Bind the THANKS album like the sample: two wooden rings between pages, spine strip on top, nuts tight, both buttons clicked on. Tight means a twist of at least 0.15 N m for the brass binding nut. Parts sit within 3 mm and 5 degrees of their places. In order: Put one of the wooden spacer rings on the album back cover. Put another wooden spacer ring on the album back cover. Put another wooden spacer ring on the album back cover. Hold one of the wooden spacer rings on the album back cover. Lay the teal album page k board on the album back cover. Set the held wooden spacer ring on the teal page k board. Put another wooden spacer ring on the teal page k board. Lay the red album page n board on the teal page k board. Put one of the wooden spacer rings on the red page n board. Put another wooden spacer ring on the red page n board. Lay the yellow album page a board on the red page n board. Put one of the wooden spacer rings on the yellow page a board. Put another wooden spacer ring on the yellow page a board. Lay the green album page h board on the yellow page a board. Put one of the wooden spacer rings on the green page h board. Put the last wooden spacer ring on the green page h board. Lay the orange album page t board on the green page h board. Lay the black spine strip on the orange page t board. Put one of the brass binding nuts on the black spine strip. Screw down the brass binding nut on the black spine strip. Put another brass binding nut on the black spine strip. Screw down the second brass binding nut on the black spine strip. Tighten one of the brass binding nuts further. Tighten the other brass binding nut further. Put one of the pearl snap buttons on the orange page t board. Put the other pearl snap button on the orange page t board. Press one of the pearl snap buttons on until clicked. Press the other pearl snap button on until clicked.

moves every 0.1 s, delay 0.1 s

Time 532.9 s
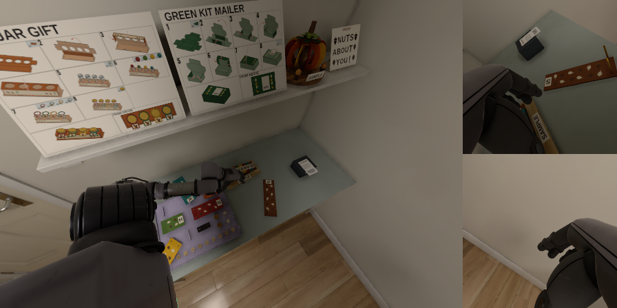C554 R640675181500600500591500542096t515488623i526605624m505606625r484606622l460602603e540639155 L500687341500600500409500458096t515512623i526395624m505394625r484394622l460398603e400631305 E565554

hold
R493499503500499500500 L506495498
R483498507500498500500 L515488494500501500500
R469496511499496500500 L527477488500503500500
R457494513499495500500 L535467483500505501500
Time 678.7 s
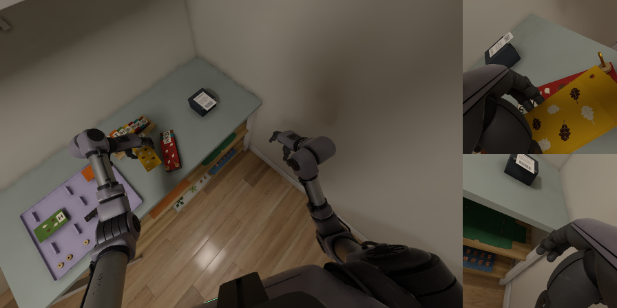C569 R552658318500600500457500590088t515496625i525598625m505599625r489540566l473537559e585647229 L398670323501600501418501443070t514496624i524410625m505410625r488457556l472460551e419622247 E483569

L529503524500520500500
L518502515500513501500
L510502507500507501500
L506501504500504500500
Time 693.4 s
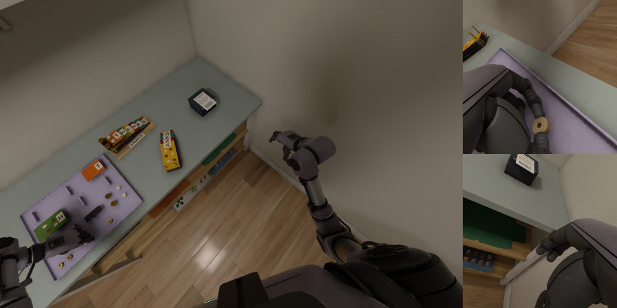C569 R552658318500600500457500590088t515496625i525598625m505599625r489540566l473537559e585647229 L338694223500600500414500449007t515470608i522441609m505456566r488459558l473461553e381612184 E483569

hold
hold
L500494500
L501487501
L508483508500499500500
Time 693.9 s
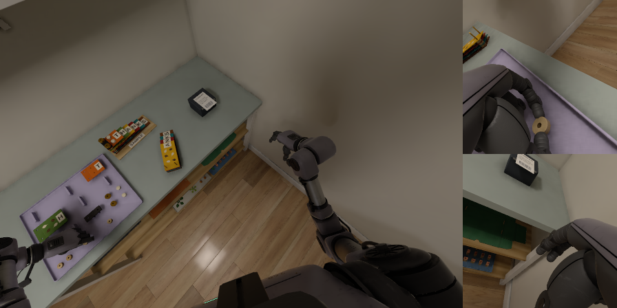C569 R552658318500600500457500590088t515496625i525598625m505599625r489540566l473537559e586647229 L338692223500600500414500449007t515470608i522441609m505455565r488459558l473461553e381611182 E483569

L517482519500497500500
L531485532500495500500
L539489540501494500500
L543491544501493499500
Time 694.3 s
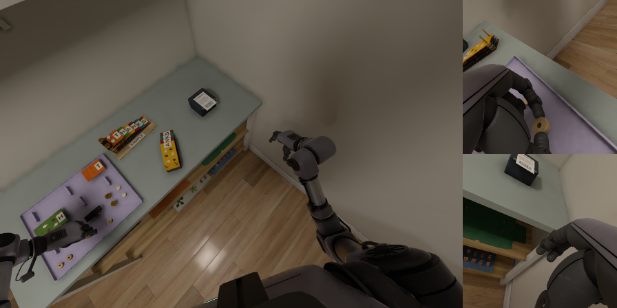C569 R552658318500600500457500590088t515496625i525598625m505599625r489540566l473537559e586647229 L349686234499600499417499444007t515470608i522441609m505455565r488459558l473461553e380606172 E483569

L543491545501492499500
L544490547500492500500
L544491546500493500500
L544490547501493500500
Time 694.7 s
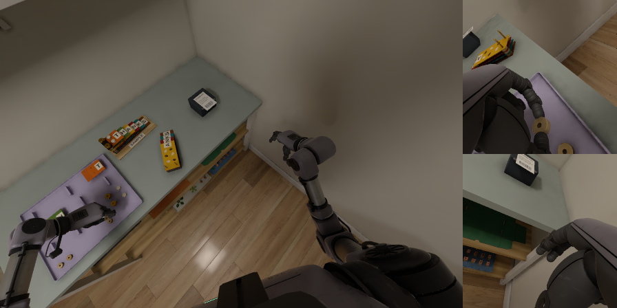C569 R552658318500600500457500590088t515496625i525598625m505599625r489540566l473537559e585647229 L367682252499600499423499436007t515470608i522441609m505455565r488459558l473461553e383611171 E483569

L543490546501493499500
L542491545501493500500
L542491544501493500500
L544491546501493500500
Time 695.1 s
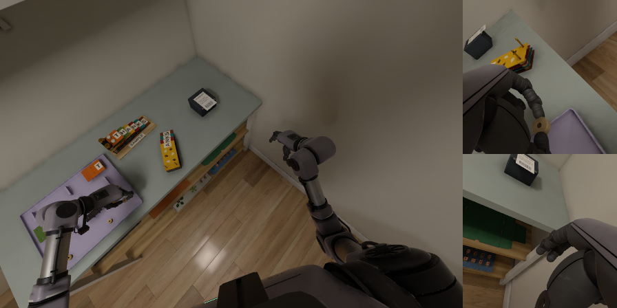C569 R552658318500600500457500590088t515496625i525598625m505599625r489540566l473537559e585647229 L384678270500600500430500428007t515470608i522441609m505455565r488459558l473461553e394626180 E483569

L543491546500493500500
L543490546500493500500
L543490545500493500500
L542491544500493500500
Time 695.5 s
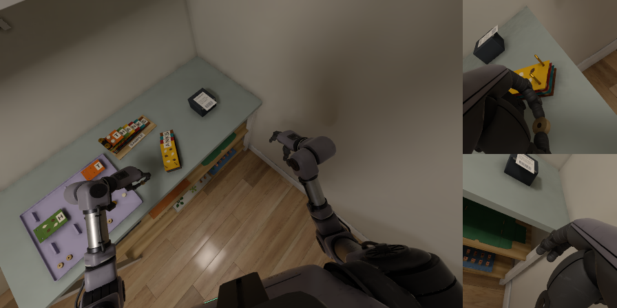C569 R552658318500600500457500590088t515496625i525598625m505599625r489540566l473537559e585647229 L402674289500600500438500422007t515470608i522441609m505455565r488459558l473461553e413641198 E483569

L541492543500493500500
L533493534500495500500
L522495523500497501500
L512497512500498501500
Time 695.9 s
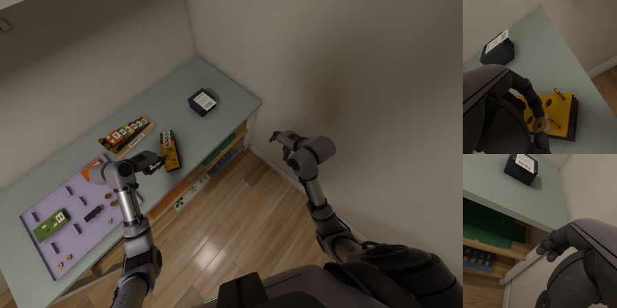C569 R552658318500600500457500590088t515496625i525598625m505599625r489540566l473537559e585647228 L415672303500600500444500417007t515470608i522441609m505455565r488459558l473461553e431645214 E483569

L507498508
hold
L501500501
hold
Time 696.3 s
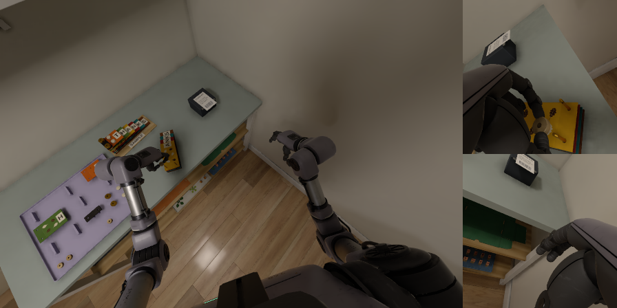C569 R552658318500600500457500590088t515496625i525598625m505599625r489540566l473537559e585647229 L417671305500600500444500417007t515470608i522441609m505455565r488459558l473461553e434645217 E483569

hold
L499510501
L499518501
L500520501
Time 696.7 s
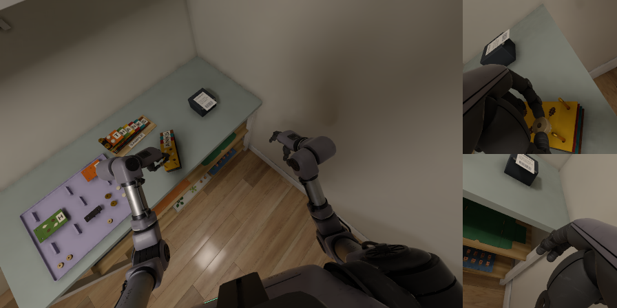C569 R552658318500600500457500590088t515496625i525598625m505599625r489540566l473537559e586647229 L417675305500600500444500417007t515470608i522441609m505455565r488459558l473461553e434645216 E483569

L500514500
L500511500
L500511500
L500515500
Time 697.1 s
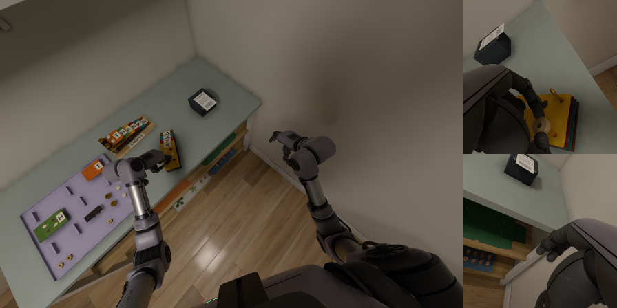C569 R552658318500600500457500590088t515496625i525598625m505599625r489540566l473537559e586647229 L417680305500600500444500417007t515470608i522441609m505455565r488459558l473461553e435646216 E483569

L500518500
L500517500
L500511500
L500505500
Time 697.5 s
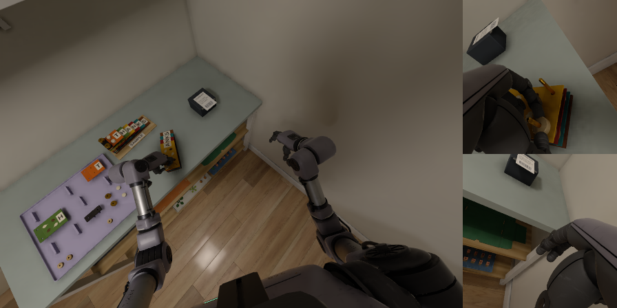C569 R552658318500600500457500590088t515496625i525598625m505599625r489540566l473537559e585647229 L417686306500600500444500417007t515470608i522441609m505455565r488459558l473461553e436646215 E483569

hold
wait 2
Lt501498499i500502499
Lt500501500i500501500
Li500499500
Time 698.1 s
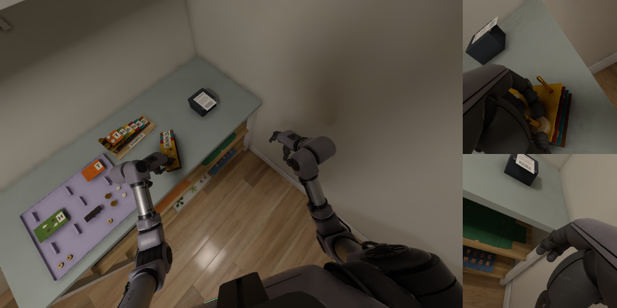C569 R552658318500600500457500590088t515496625i525598625m505599625r489540566l473537559e585647229 L417687305500600500444500417008t515471608i522441609m505455565r488459558l473461553e436646215 E483569

hold
Lt500501500i500498500
Lt500502500
Lt500505500i500495500
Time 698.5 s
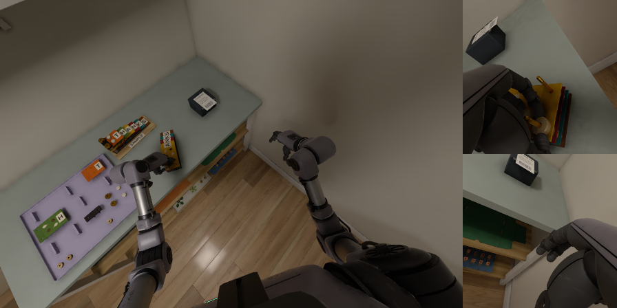C569 R552658318500600500457500590088t515496625i525598625m505599625r489540566l473537559e586647229 L417687305500600500444500417010t515472608i522439609m505455565r488459558l473461553e436646215 E483569

Lt500504500i500494500m500501505r500501504l500501503
Lt500501500m500501507r500501506l500501505
Lm500501507r500501506l500501505
Lm500500504r500500504
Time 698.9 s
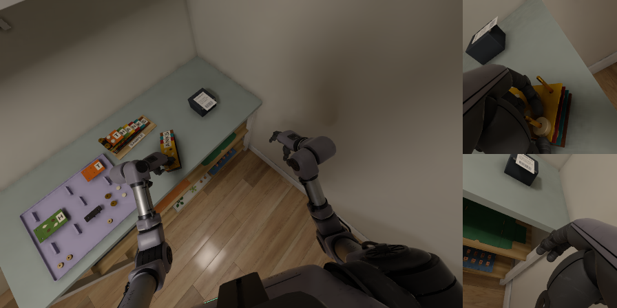C569 R552658318500600500457500590088t515496625i525598625m505599625r489540566l473537559e586647229 L417687305500600500444500417016t515476608i523433609m505457570r489460563l473462556e436646215 E483569

L500499500m500500503l500500502
L500495500
L500487500r500500501
L495478496
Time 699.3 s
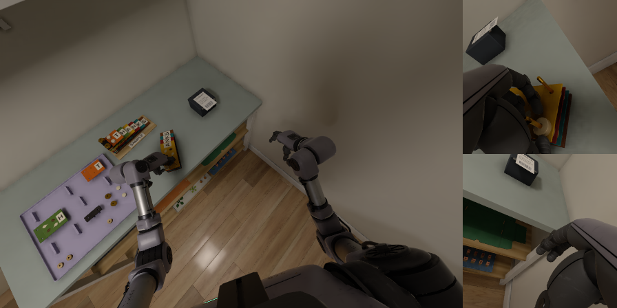C569 R552658318500600500457500590088t515496625i525598625m505599625r489540566l473537559e585647229 L417685305500600500444500417016t515475608i523433609m505457574r489460565l473462559e436646215 E483569

L486470487500501500500
L475471474500503500500
L465480463500505500500
L459490456499506499500
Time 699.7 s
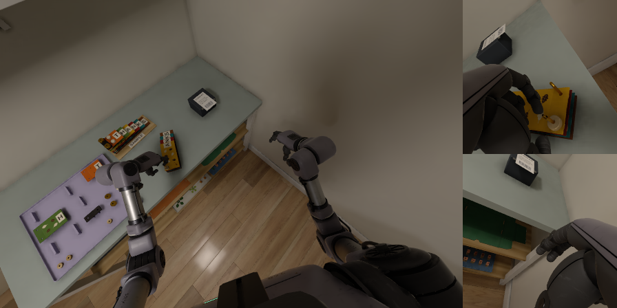C569 R552658318500600500457500590088t515496625i525598625m505599625r489540566l473537559e586647229 L410674299499600500442500418015t515475608i523433609m505457574r489460566l473462559e423644206 E483569

L456494454499506499500
L456495455500506499500
L457497455500506500500
L457500455500507500500
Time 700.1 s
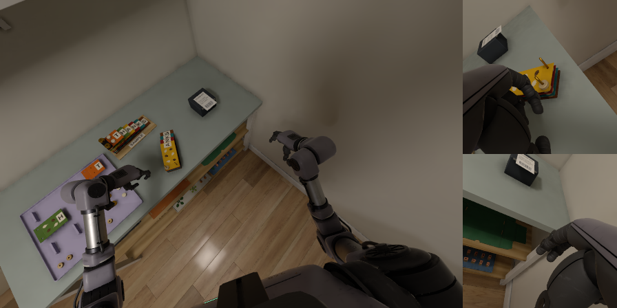C569 R552658318500600500457500590088t515496625i525598625m505599625r489540566l473537559e586647229 L393672281500600500435500424015t515475608i523433609m505457574r489460566l473462559e398631185 E483569

L457504455500507499500
L457509456500506499500
L458515456500505500500
L460519457500505500500
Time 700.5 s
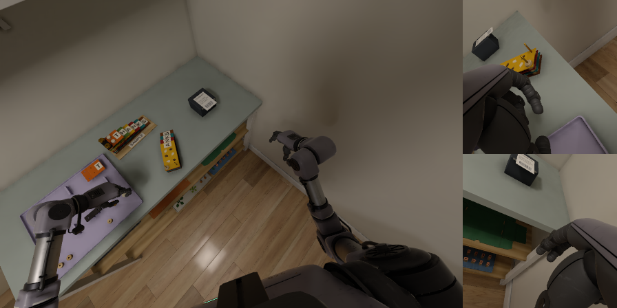C569 R552658318500600500457500590088t515496625i525598625m505599625r489540566l473537559e586647229 L375674262500600500429500430015t515475608i523433609m505457574r489460566l473462559e383611172 E483569

L461521459500506500500
L467521465500505500500
L475521474499504500500
L485516484
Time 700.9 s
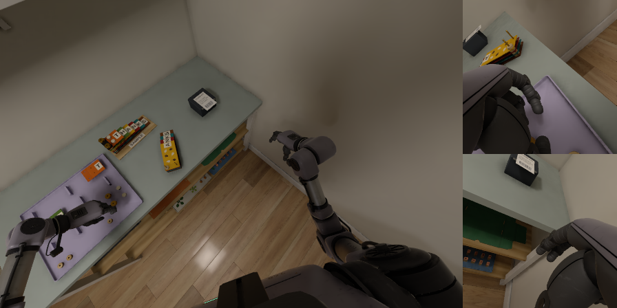C569 R552658318500600500457500590088t515496625i525598625m505599625r489540566l473537559e586647229 L359684246500600500424500435015t515475608i523433609m505457574r489460566l473462559e381607170 E483569

L494508494500501500500
hold
hold
hold
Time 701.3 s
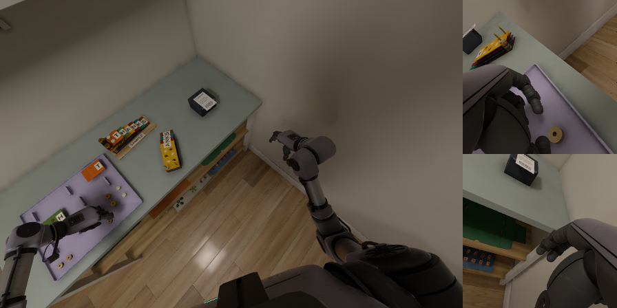C569 R552658318500600500457500590088t515496625i525598625m505599625r489540566l473537559e585647229 L358686244500600500423500436015t515475608i523433609m505457574r489460566l473462559e381608171 E483569

L500512500
L500523499
L502524499
L501516500
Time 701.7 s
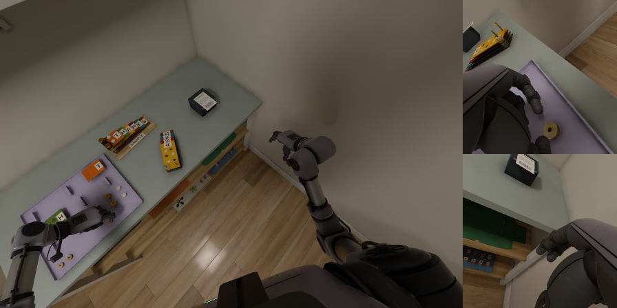C569 R552658318500600500457500590088t515496625i525598625m505599625r489540566l473537559e586647229 L358692244500600500423501436015t515475608i523433609m505457574r489460566l473462559e385614173 E483569

L499508500
hold
hold
Lt501498500i500501500
Lt501495500i500504500
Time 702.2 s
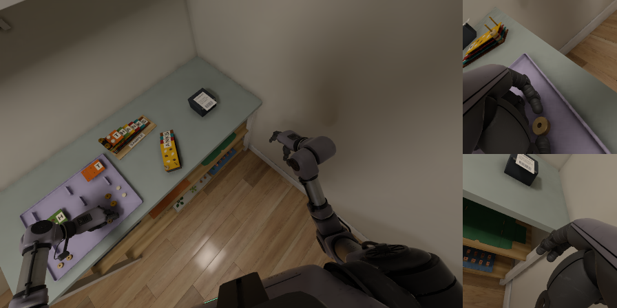C569 R552658318500600500457500590088t515496625i525598625m505599625r489540566l473537559e586647229 L358694244500600500423500436015t515475608i523433609m505457574r489460566l473462559e386616174 E483569

hold
Li500504500
L500500500i500504500
Lt500499500i500504500
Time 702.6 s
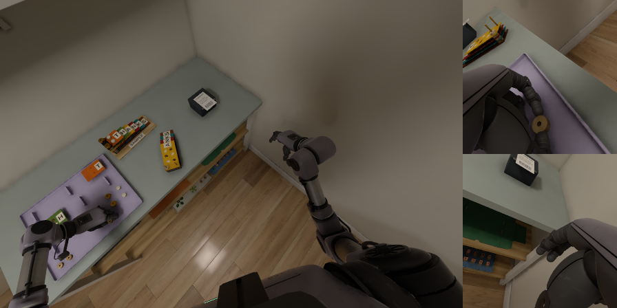C569 R552658318500600500457500590088t515496625i525598625m505599625r489540566l473537559e586647229 L358694244500600500423500436008t516470608i522438609m505457574r489460566l473462559e386616174 E483569

Lt500498500i500504500
Lt500501500i500501500
Lt500498499i500502499m500500498r500500498l500500499
Lm500500497r500500497l500500497
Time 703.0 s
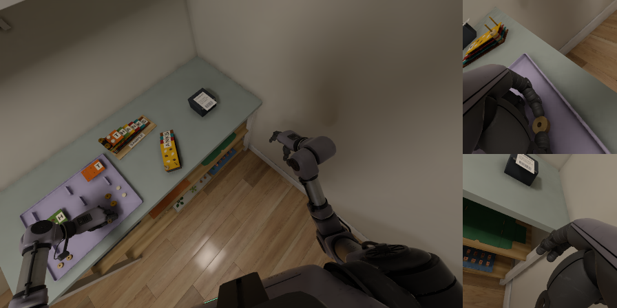C569 R552658318500600500457500590088t515496625i525598625m505599625r489540566l473537559e586647229 L358694244500600500423500436008t516470608i522439609m505457573r489460565l473462559e385616174 E483569

Lt500495499i500504499m500500497
Li500504499m500500497r500500497
Lm500500497r500500497l500500498
Li500504498m500500497l500500498
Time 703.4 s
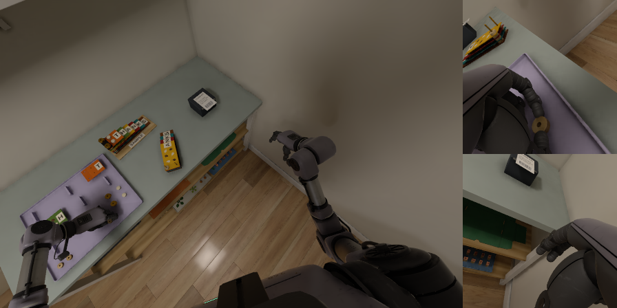C569 R552658318500600500457500590088t515496625i525598625m505599625r489540566l473537559e586647229 L358694244500600500423500436006t515469608i522439610m505457570r489460562l473462556e386616174 E483569

Lm500500497r500500497l500500498
Lm500500497l500499498
hold
L500499500m500499498r500499499
L500495500l500499499
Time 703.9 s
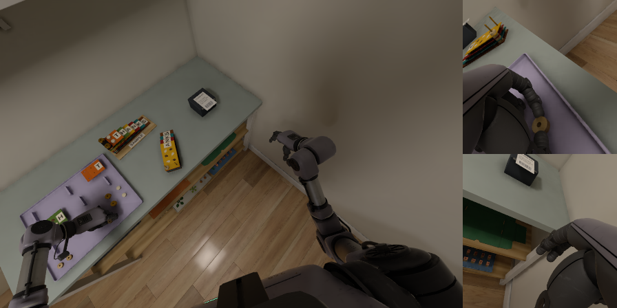C569 R552658318500600500457500590088t515496625i525598625m505599625r489540566l473537559e585647229 L358694244500600500423500436006t515469608i522440609m505456566r489460559l473461553e385616174 E483569

L501489501
L508483507500499500500r500499499
L517481516500498500500
L530484527500497500500
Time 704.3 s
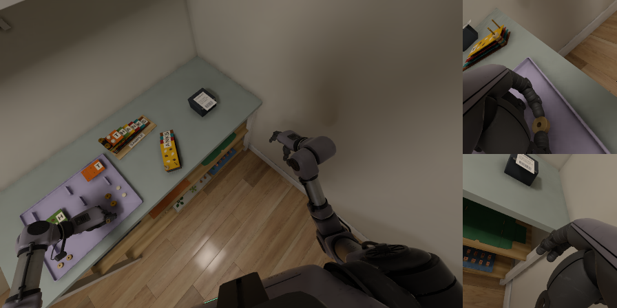C569 R552658318500600500457500590088t515496625i525598625m505599625r489540566l473537559e586647229 L360689246500600500424500435007t515469608i522440609m505456565r488458558l472461552e384612171 E483569

L538487536500496500500
L543489540500495499500
L544490541500494499500
L545490542501494500500
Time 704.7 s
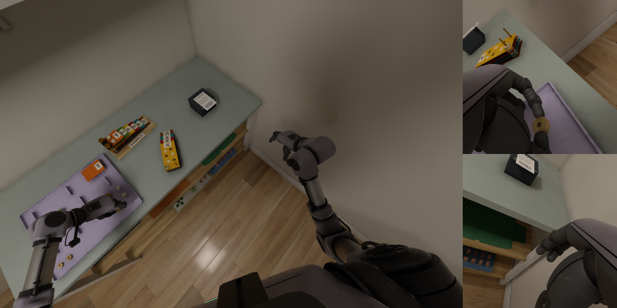C569 R552658318500600500457500590088t515496625i525598625m505599625r489540566l473537559e585647229 L375684260500600500428500431007t515469608i522440609m505456565r488458557l472461552e390621174 E483569

L544489541501495500500
L544489541500495500500
L542489540500495500500
L543490540500495500500
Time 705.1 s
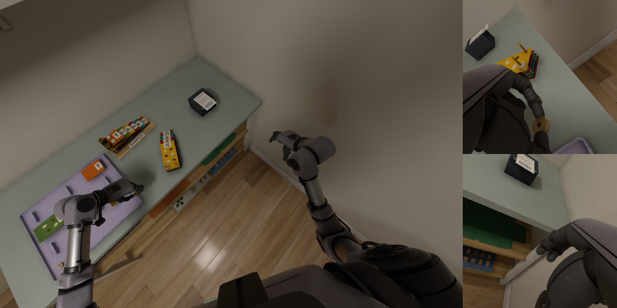C569 R552658318500600500457500590088t515496625i525598625m505599625r489540566l473537559e585647229 L393680276500600500433500426007t515469608i522440609m505456565r488458557l472461552e405636187 E483569

L543490540500495500500
L544489541500495500500
L544489541500495500500
L544489541500495501500
